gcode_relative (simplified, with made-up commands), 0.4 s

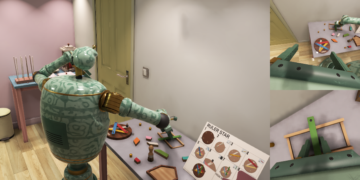R 572 -391 29, 31 -29 -91, -68 -73 0, 35. L 403 208 435, 48 -46 -75, -73 -68 -6, 110. Base. Camera -950 -943 970, 82 46 -34, 50 -87 2

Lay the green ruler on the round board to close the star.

T1 G91 G1 X-0.3 Y0.3 Z0.4 A0.0 B0.0 C0.0 S0.0
